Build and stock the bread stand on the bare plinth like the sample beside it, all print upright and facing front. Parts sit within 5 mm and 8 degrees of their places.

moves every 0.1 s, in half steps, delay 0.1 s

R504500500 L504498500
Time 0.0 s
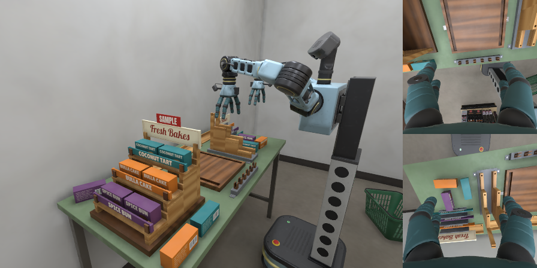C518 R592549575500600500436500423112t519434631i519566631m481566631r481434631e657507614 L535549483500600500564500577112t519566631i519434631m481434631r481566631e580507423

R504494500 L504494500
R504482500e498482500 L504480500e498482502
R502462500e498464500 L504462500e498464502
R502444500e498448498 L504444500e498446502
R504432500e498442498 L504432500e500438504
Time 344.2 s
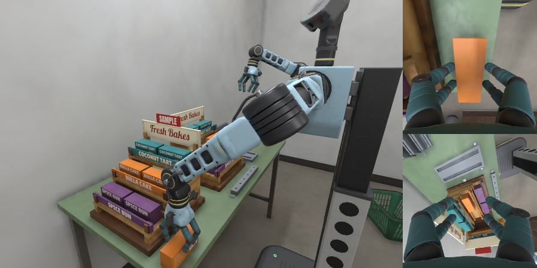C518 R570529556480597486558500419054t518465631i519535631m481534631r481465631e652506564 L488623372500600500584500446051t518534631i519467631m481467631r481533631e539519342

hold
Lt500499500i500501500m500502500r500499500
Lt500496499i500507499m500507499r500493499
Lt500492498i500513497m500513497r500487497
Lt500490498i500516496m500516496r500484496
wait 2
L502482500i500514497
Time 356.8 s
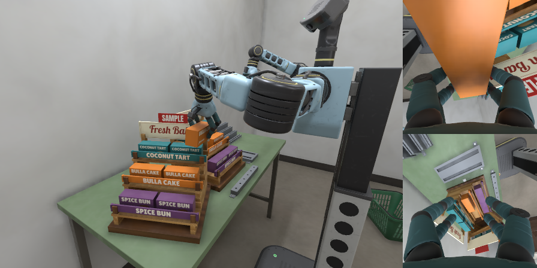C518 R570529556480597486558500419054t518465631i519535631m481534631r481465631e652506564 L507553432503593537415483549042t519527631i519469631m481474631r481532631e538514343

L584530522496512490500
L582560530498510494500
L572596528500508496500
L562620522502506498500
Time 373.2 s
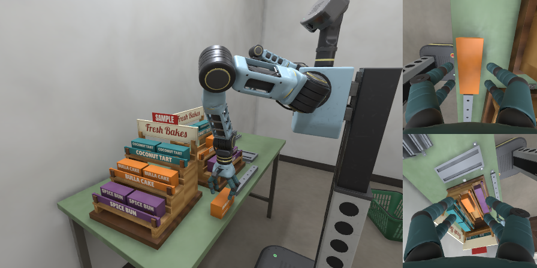C518 R570529556480597486558500419054t518465631i519535631m481534631r481465631e652506564 L526619426500600500414500551057t519536631i519464631m481464631r481537631e514499385

L502526498t500496500i500506499m500507499r500493499e496492570
Lt500500501i500499500m500499500r500501500e500494542
hold
Lt500495500i500505500m500505500r500495500
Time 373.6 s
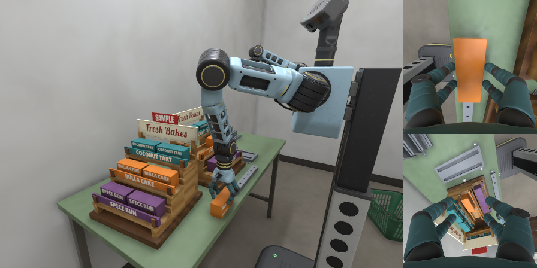C518 R570529556480597486558500419054t518465631i519535631m481534631r481465631e652506564 L526623426500600500414500551050t519533631i519468631m481468631r481532631e513499396

L500500498t500495500i500505501m500505501r500495501
Li500505500r500495500
Lt500499500i500502500m500502500r500498500
Lt500495499i500508498m500508498r500493498
Lt500491498i500514497m500514497r500487497
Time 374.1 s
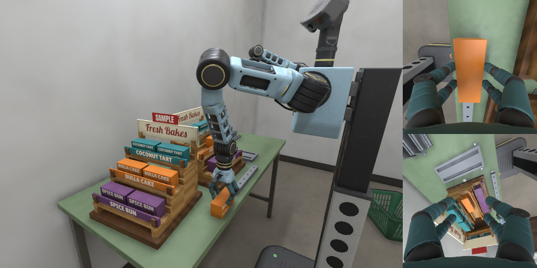C518 R570529556480597486558500419054t518465631i519535631m481534631r481465631e652506564 L526623426500600500414500551045t519530631i519470631m481470631r481530631e513499396

Lt500490497i500516496m500516496r500485496
Lt500491498
hold
Li500514497r500486497
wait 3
L502486498e502494488
L504468500e506484472
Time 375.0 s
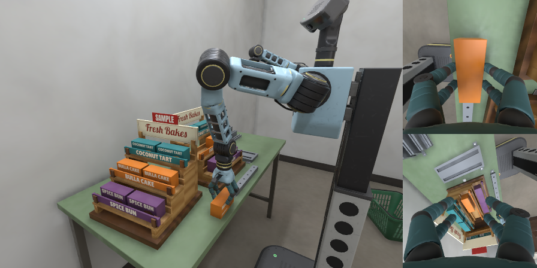C518 R570529556480597486558500419054t518465631i519535631m481534631r481465631e652506564 L526623426500600500414500551042t519529631i519471631m481471631r481529631e513499396

L504442506e512470452
L506418516e518464436
L512396536e522470430
L518382558e522466450
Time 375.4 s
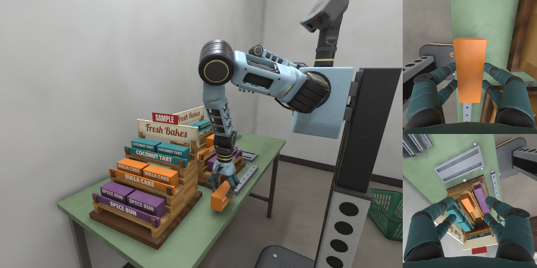C518 R570529556480597486558500419054t518465631i519535631m481534631r481465631e652506564 L526614428500600500414500551042t519529631i519471631m481471631r481529631e515495389

L522374574e522458482
L524374584e516462498
L524380580e512470504
L522392572e510474510
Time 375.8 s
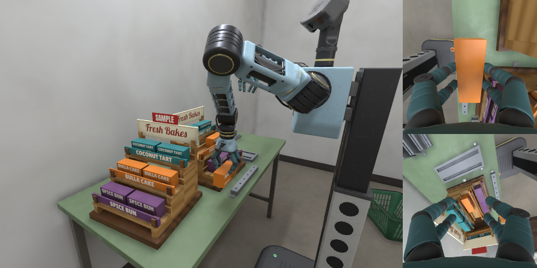C518 R570529556480597486558500419054t518465631i519535631m481534631r481465631e652506564 L529594439499600500414500551042t519529631i519471631m481471631r481529631e518488383

L518412556e510474514
L514434540e508480514
L508460524
hold
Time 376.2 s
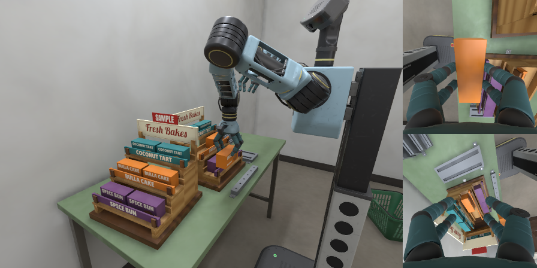C518 R570529556480597486558500419054t518465631i519535631m481534631r481465631e652506564 L532580449500600500414500551042t519529631i519471631m481471631r481529631e520483385

L502492502
hold
hold
L502498498
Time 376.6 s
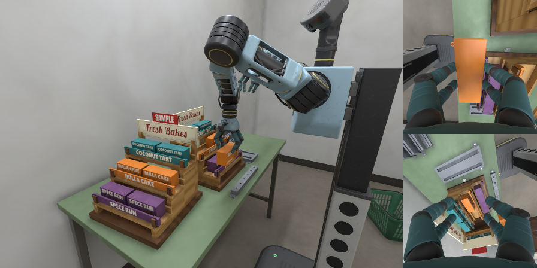C518 R570529556480597486558500419054t518465631i519535631m481534631r481465631e652506564 L532579449500600500414500551042t519529631i519471631m481471631r481529631e520483385

B504500501
B514499501
B525498501
B529498500
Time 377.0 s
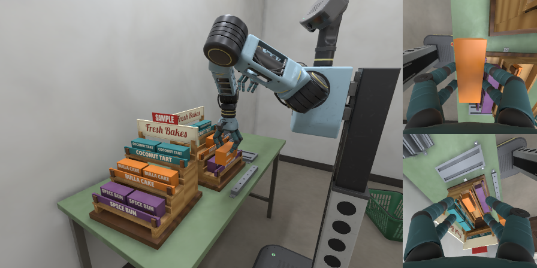C518 R567528558479597486558501419054t518465631i519535631m481534631r481465631e647506568 L528578452500600500414499551042t519529631i519471631m481471631r481529631e516483389

B525498500
B514499500
hold
hold
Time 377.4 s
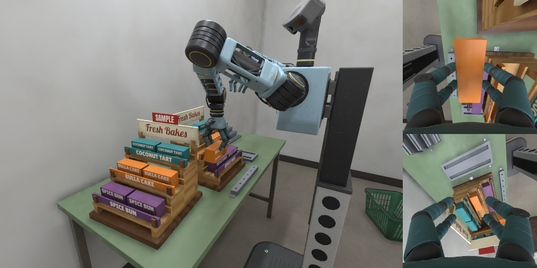C518 R559530565480597485558499419054t518465631i519535631m481534631r481465631e642506572 L521579458500600500414501551042t519529631i519471631m481471631r481529631e510483392

hold
hold
hold
hold
